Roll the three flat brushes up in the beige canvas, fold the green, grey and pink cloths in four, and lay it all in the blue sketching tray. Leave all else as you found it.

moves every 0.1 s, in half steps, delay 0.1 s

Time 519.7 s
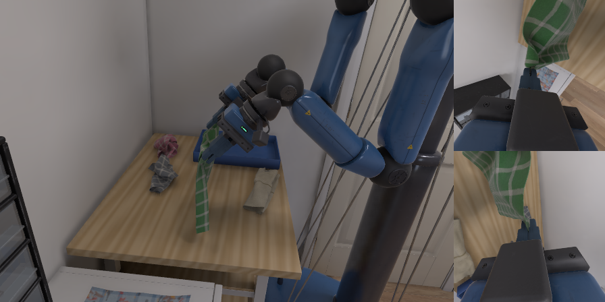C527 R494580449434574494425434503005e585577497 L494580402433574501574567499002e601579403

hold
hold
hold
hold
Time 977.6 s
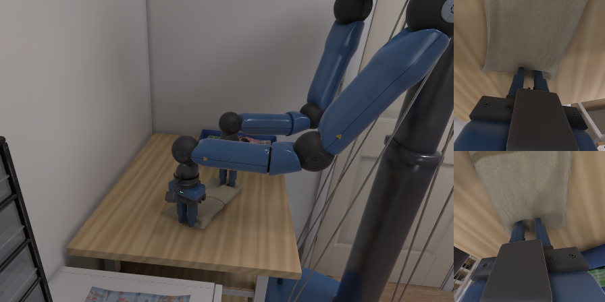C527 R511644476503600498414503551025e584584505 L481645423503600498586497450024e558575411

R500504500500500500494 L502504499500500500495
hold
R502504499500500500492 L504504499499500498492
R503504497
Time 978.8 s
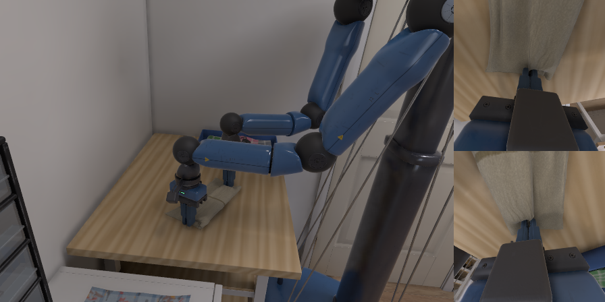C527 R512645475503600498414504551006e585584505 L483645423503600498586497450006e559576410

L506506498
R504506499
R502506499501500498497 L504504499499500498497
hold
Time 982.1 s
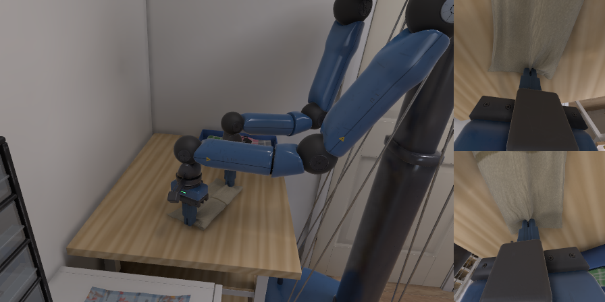C527 R513644474503600498414503551002e586585505 L483643422503600498586497450002e560577410

R504490499 L504488499
R503490497 L504490499
R503488497 L503490497
R503490497 L503490497
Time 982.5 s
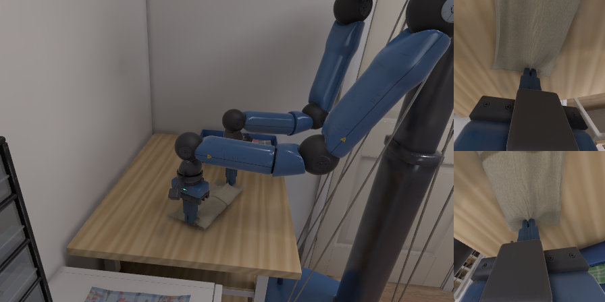C527 R514641474503600498413504550002e586585505 L484641422503600498586497450002e561577410

R503492497 L504492499
R504494499 L504496499
L502498499
hold
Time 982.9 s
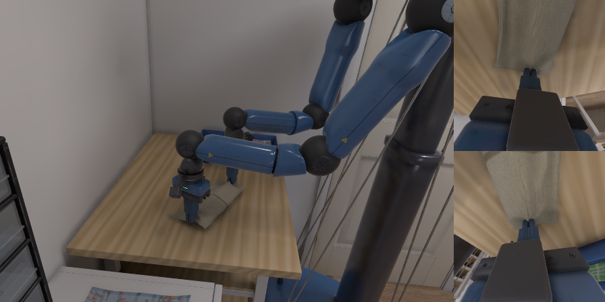C527 R515640474503600498413504550002e587585505 L485640421503600498586497450002e562577409

hold
hold
R501496498 L502496499
R503494497 L504492499
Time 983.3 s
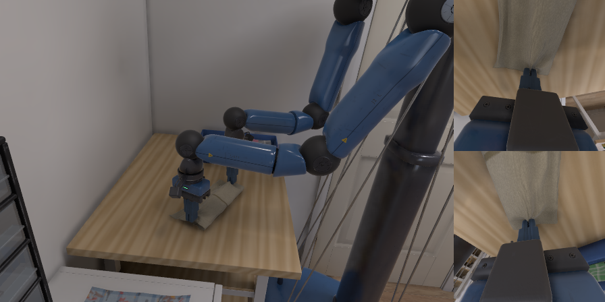C527 R515640474503600498413504550002e587585505 L485639421503600498586497450002e562577409

R506492498 L505490497
R506488498 L507490496
R507488496 L507488496
R507488496 L505488497
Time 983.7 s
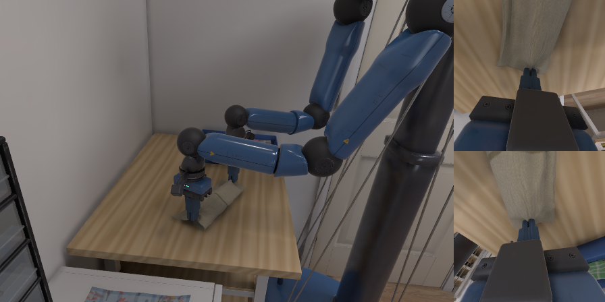C527 R516637473503600498413503550002e587585505 L486637421503600498586497450002e563578409

R505488497 L505488497
R505488497 L507490496
R507488496 L507490496
R507488496 L507488496
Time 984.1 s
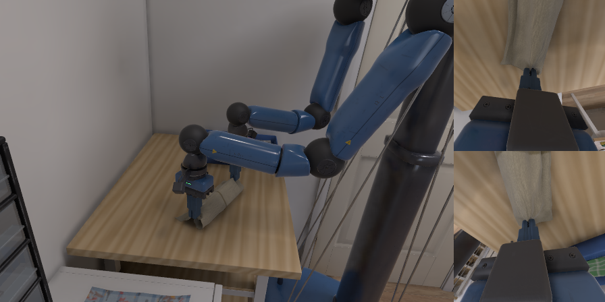C527 R517635472503600498413503550002e588585505 L487635420503600498586497450002e564578409

R505490497 L505488497
R505490497 L503490497
R504492499 L503492497
R504496499
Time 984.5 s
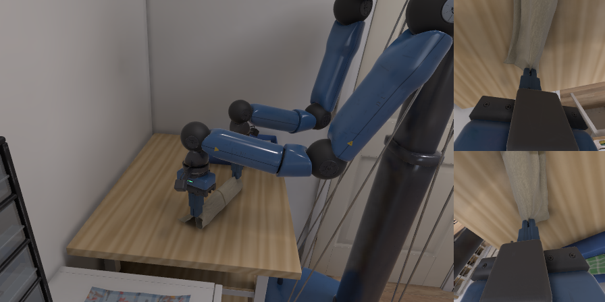C527 R518633472503600498413503550002e589585506 L488633419503600498586497450002e565579408

R502498499 L502498499
hold
hold
hold
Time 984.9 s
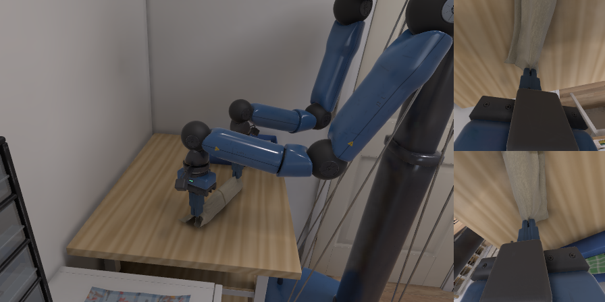C527 R519632472503600498413504550002e589585506 L488632419503600498586497450002e566579408

hold
R502496499 L500496500
R502494499501500502500 L500494500
R502492499501500504500 L502492499
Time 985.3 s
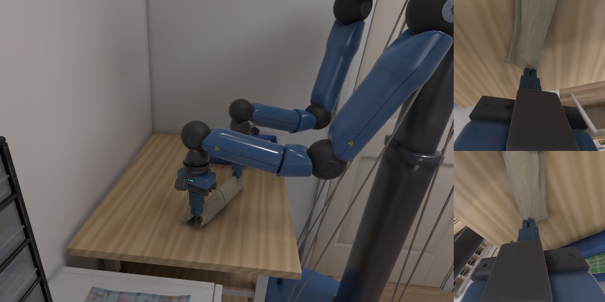C527 R519632472503600498413503550002e589585506 L488632419503600498586497450002e566579408

R504492499501500504500 L502490499501500502500
R504490499501500504500 L502490499
R502488499502500506500 L502488499501500502500
R502488499500500506500 L502488499501500504500
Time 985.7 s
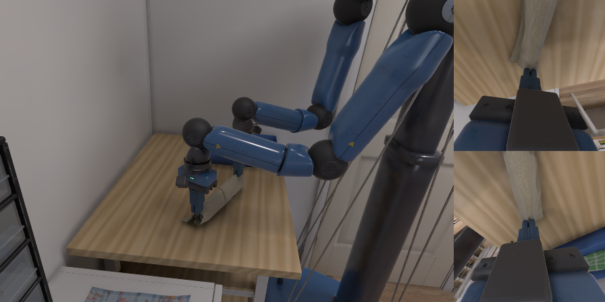C527 R519630471500600499413500550002e590585506 L489630419502600499586498450002e566579408

R504490499499500504500 L500488500
R502488501499500504500 L500488500501502502500
R502486501499502504500 L499486502501502504500
R503486503499502504500 L499486504501502504500
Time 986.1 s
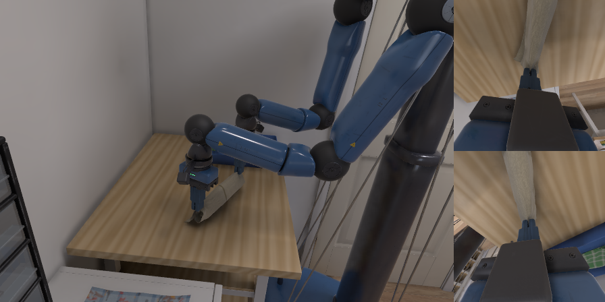C527 R520627471496600498414497550002e592585507 L489627419500600499586500449002e567580408

R503486505 L500486506501502504500
R502486506499502504500 L500486506501502504500
R501488504 L500486506501500504500
R501490504499500502500 L502490506
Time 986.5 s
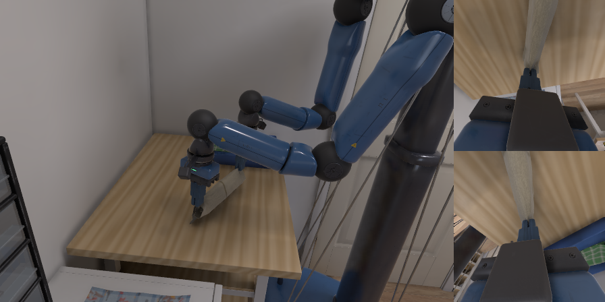C527 R520625472493600498414495551002e594586508 L488624420496600500585503448002e568580408

R501492502 L501494504501500502500
hold
hold
hold
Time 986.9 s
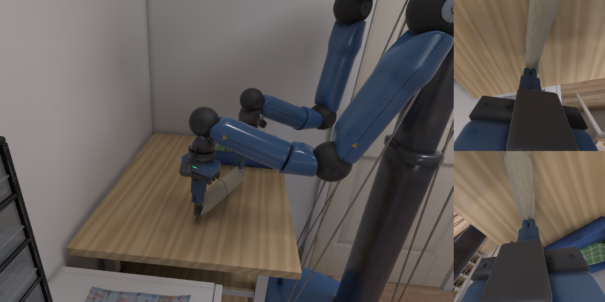C527 R520623473492600497414495551002e594586508 L489623421495600500585504448002e569580408

hold
hold
hold
hold
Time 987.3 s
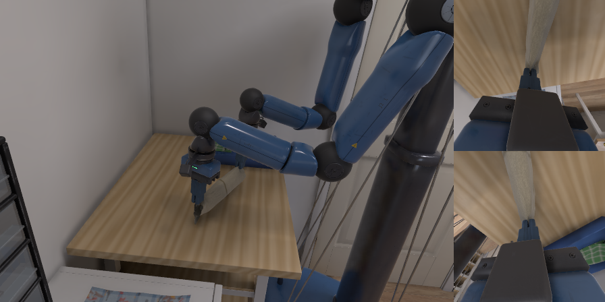C527 R520623473492600497414495551002e594586508 L489623421495600500585504448002e569580408

hold
hold
hold
R503498503501502502500 L499498504500502500500
R504498507501504502500 L498498509500504500500
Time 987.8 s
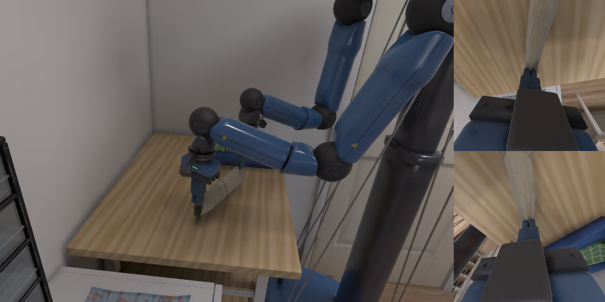C527 R520623473492600497414495551002e594586508 L489623421495600500585504448002e569580408

R506498509498504501500 L497498513501504502500
R507498511498506501500 L498496517501506502500
R507498513501506502500 L497496519501506502500
R509496512501506502500 L495496522501508502500
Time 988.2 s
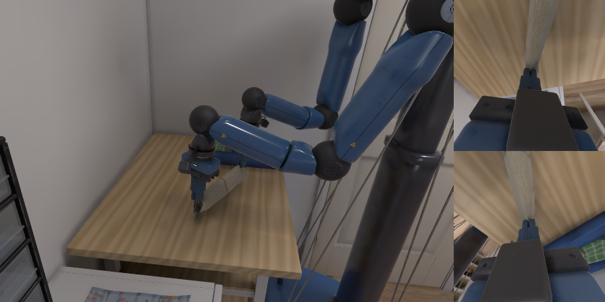C527 R522623475491600497417494555002e596586509 L488623424494600501583505445002e568580409

R510496514499508502500 L496498524500508500500
R510498516499510502500 L494498524502508499500
R510498516499510502500 L494496526502510501500
R512498515499510502500 L497496528501510502500
